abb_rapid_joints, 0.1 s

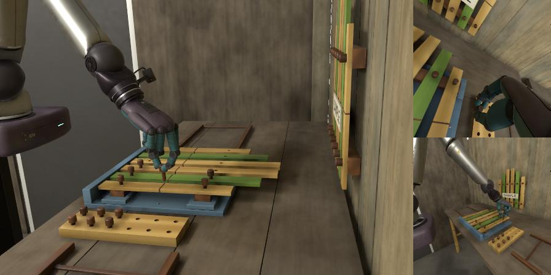R joints 20 30 1 110 4 4 -6, 554 -145 116, 0 0 -100, 96 -29 0, 7, tips 15 35 124, 24 56 125, 6 58 126, -10 42 56, -22 42 51. Torso joints 650. Base. Camera 837 -834 362, -25 93 -26, 97 25 -5
MoveAbsJ [19.5,29.6,1.4,109.8,3.9,3.7,-5.7], vmax, fine, tool0;
g_MoveTo 7.0;
Set_thumb [15.2,34.8,124.1];
Set_index [23.7,55.7,125.4];
Set_middle [6.5,58.0,125.6];
Set_ring [-10.1,42.4,56.1];
Set_little [-21.8,41.5,51.2];
Set_torso [650.0];
Set_base [0.0,0.0,0.0];

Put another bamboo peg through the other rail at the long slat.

MoveAbsJ [11.9,30.9,1.4,107.5,3.5,4.5,-5.1], vmax, fine, tool0;
g_MoveTo 0.0;
Set_thumb [16.9,47.3,120.1];
Set_index [22.1,49.2,123.1];
Set_middle [5.9,51.7,123.0];
Set_ring [-10.2,42.6,55.8];
Set_little [-21.4,41.4,51.4];
